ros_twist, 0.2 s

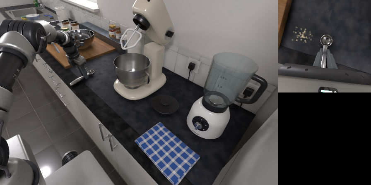R 496 526 925, 19 3 -98, 18 -98 0, 17. Camera 183 -325 1521, 52 54 -66, 73 -68 1

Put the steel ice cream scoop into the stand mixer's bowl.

twist: {linear: {x: 0.015, y: -0.022, z: 0.106}, angular: {x: 0.00, y: -0.23, z: 0.14}}
gripper: {position: 0.000}
